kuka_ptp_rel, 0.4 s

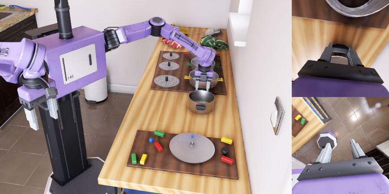R joints 161 50 30 85 85 121 -31, 483 -399 357, -1 0 -100, 8 -100 0, 60. L joints 117 74 47 82 -55 -89 -31, 496 530 66, 0 1 -100, 87 49 1, 47. Torso joints 734. Base. Camera 1182 -736 871, -56 64 -52, 75 66 0

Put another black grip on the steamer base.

R: PTP_REL {A1 0.04, A2 0.11, A3 -0.02, A4 0.14, A5 -0.03, A6 -0.07, A7 0.09}
L: PTP_REL {A1 0.49, A2 -0.05, A3 -0.10, A4 0.12, A5 0.03, A6 -0.48, A7 0.72}
L: GRIP(37.2)
